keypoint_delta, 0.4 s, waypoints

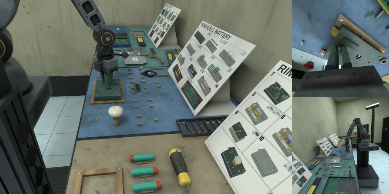R -156 382 777, 0 100 1, 78 0 -62, 13. Base. Camera 1225, 2 51 86, 100 -4 0

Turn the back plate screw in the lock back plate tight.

R509500498506500478494500520 B500500500
